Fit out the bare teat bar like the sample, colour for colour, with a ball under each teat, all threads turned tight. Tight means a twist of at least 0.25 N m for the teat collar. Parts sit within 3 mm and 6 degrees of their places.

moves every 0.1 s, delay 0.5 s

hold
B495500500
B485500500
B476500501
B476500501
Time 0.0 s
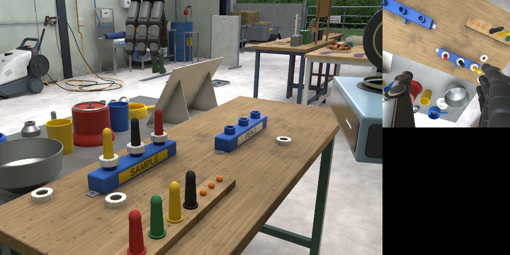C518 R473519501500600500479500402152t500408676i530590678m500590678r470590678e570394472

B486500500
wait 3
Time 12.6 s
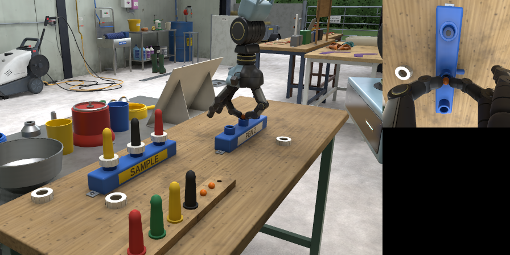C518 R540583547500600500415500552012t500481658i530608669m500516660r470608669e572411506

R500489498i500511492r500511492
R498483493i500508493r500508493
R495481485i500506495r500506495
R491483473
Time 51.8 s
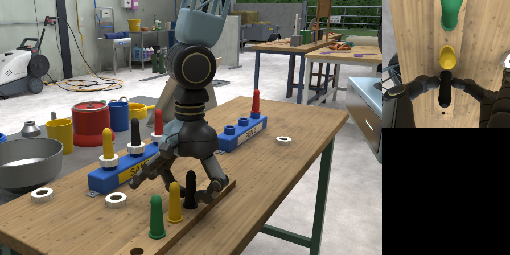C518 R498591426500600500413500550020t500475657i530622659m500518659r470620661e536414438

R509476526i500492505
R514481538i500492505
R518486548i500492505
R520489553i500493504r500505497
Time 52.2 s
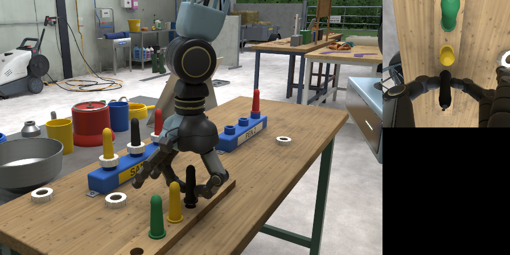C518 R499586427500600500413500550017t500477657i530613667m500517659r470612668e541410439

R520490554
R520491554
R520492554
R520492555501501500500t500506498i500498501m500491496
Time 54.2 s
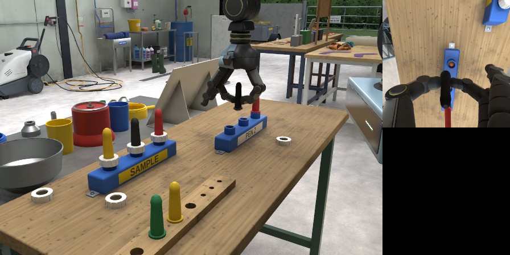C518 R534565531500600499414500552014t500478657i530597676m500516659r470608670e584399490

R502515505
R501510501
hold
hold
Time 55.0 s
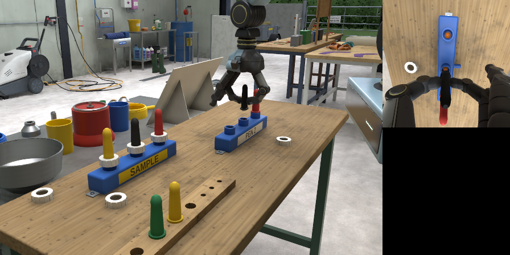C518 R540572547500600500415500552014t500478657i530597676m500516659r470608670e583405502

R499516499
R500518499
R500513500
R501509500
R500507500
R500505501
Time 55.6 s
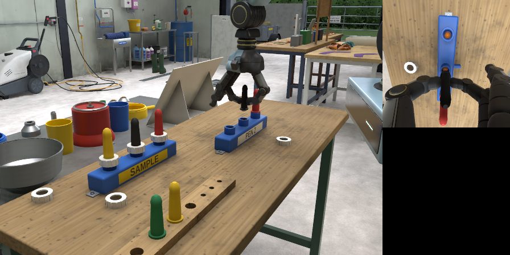C518 R540574547500600500415500552014t500478657i530597676m500516659r470608670e581407504

R500503500
R500502500
hold
hold
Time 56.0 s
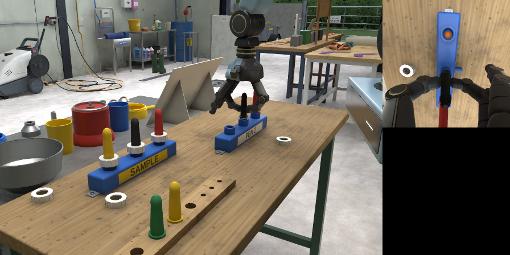C518 R540579547500600500414500552014t500478657i530597676m500516659r470608670e579409507

Rt500502499m500495498
R500500499t500500501m500499500
Rt500499500m500501500
hold
Rt500499500m500501500
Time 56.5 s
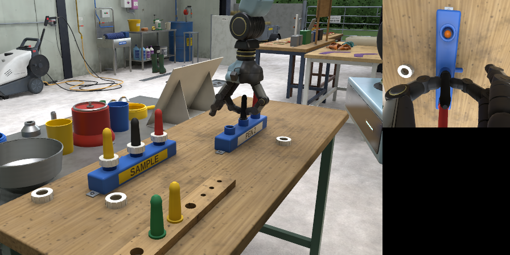C518 R539580547500600500414500552016t500478657i530597676m500517659r470608670e579410507

Rt500499500
Rt500495500i500502499m500505500r500501499
Rt500490501i500514492m500511500r500508494
Rt500487502i500520487m500514500r500511492
R500499500t500494501i500520487m500508501r500510492
R500494500t500499500i500514490m500502500r500506495
R500489499i500509493m500499500r500505496
R498482494
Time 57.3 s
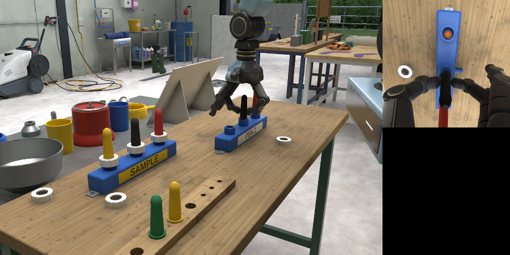C518 R539580547500600500414500552026t500473657i530601674m500523660r470607671e578410507

R495479486i500502498r500507494
R489481473i500502498r500505496
R485486463r500505496
R481491454i500503497
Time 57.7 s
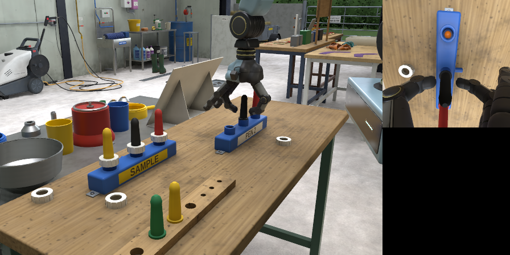C518 R539578547500600500414500552040t500467658i530622659m500530660r470613667e579408506

R480494449r500505496
R479496446r500504496e491492475
R479497446
R479497446499499500500
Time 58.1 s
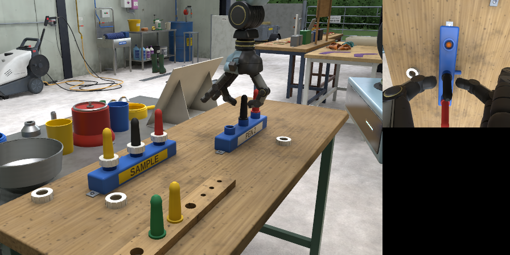C518 R536571537500600500415500552039t500468658i530622659m500530660r470619662e580403496

R479497446
R479497446
R479497446
R479497446
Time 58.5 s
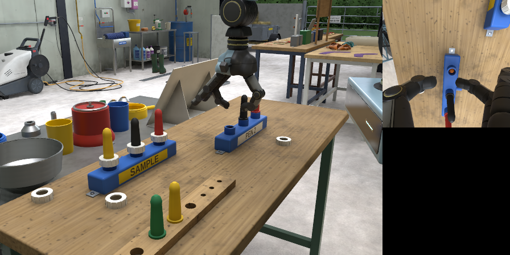C518 R528569516500600501415500552039t500468658i530622659m500530660r470623658e577399485

R479497446
R479497447
R479497447499499500500
R479497447
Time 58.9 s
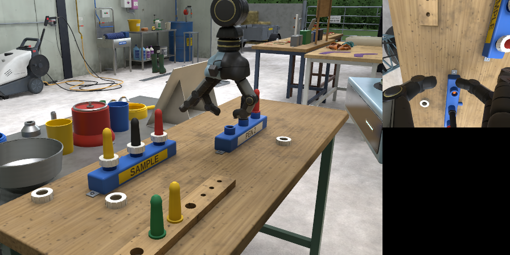C518 R520568493500600500414500551039t500468658i530622659m500530660r470624657e572397474

R479497446
R479498446
R479497446e488503481
R478497447e488504482
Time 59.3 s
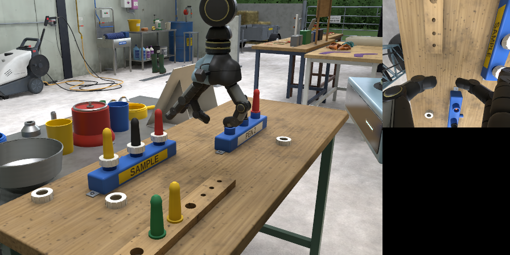C518 R512566471500600500414500551039t500468658i530622659m500530660r470624657e568396463

R479497447e488504481
R480498448500499500500e486506480
R480499449
R482502455
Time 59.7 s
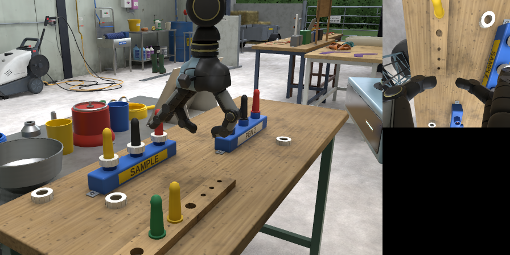C518 R504565449500600500414500551039t500468658i530622659m500530660r470624657e564397454

R485507461
R489512471499500501500
R493516481
R496515491
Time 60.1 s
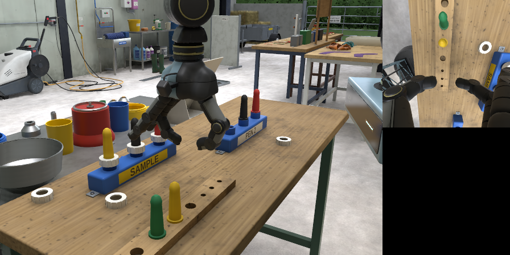C518 R496564427501600501413500550039t500468658i530622659m500530660r470624657e558399445

R499512497
R500506500
hold
hold
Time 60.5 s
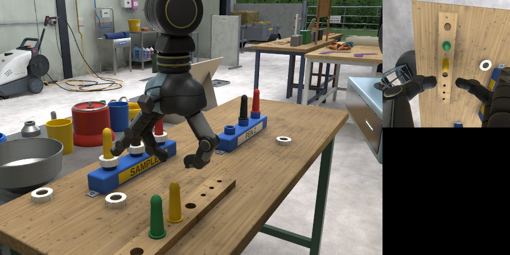C518 R491569414500600500413500550039t500468658i530622659m500530660r470624657e551403439

hold
hold
R500507501
R500515501
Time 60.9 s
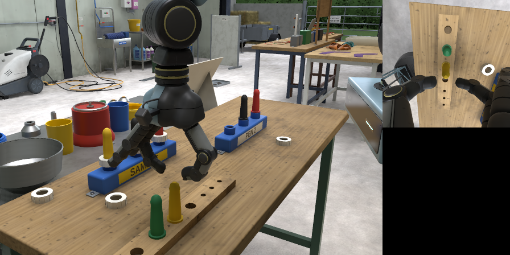C518 R491572413500600500413500550039t500468658i530622659m500530660r470624657e548405438

R500524500
R500528500
R501529500
R500527500
R500522500
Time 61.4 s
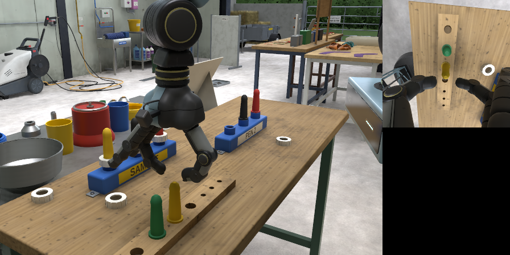C518 R491575414500600500413500550039t500468658i530622659m500530660r470624657e546407437

R501516500
R500510500
R500506500
hold
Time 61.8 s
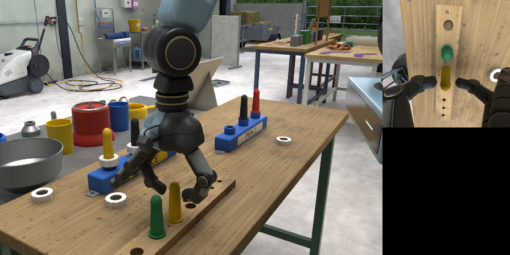C518 R491586414500600500413500550039t500468658i530622659m500530660r470625657e538413434

hold
hold
Rt500504500i500503498m500497500
Rt500507500m500493500
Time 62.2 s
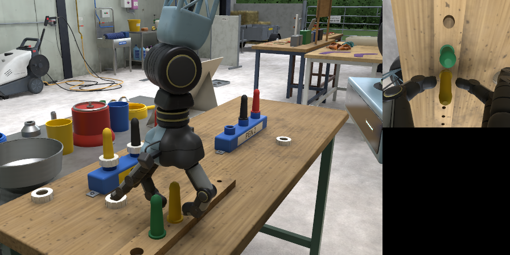C518 R491591414500600500413500550039t500468658i530622659m500530660r470624657e534416433

Rt500510500m500490500
Rt500510500m500489500
Rt500509500m500494500
Rt500496500m500499500
Rt500497498i500498502m500496497r500498502
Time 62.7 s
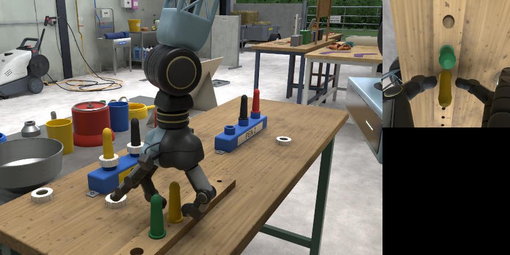C518 R491591414500600500413500550033t500471658i530623658m500527660r470624657e534416433

R500501500t500499497i500493506m500492495r500493506
Rt500503497m500491496r500493506
Ri500492506m500494498r500492506
R500497500t500506498i500492506m500493498r500492506
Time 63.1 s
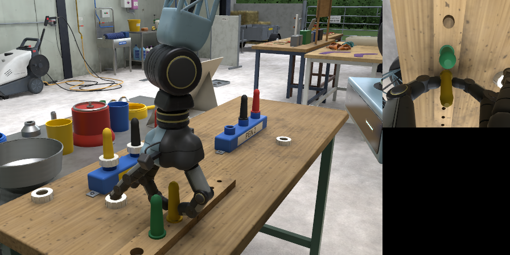C518 R491591414500600500413500550020t500477659i530625657m500521661r470624657e534416433

R500493501t500507498i500492506r500492506
R501486502i500492505m500493498r500492505
R502479505i500492505m500492497r500492505
R505475514i500492505m500491497r500492505
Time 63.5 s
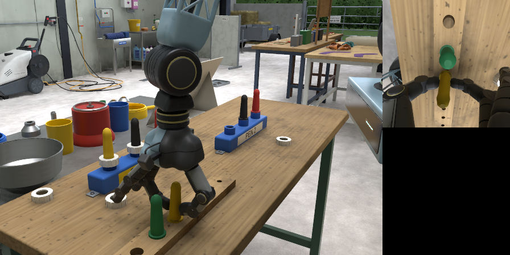C518 R491591413500600500413500550019t500475657i530618663m500517658r470618663e534416433

R509476528t500505498i500492505m500491496r500492505
R514480541t500506498i500492505r500492505
R517485549
R518488553
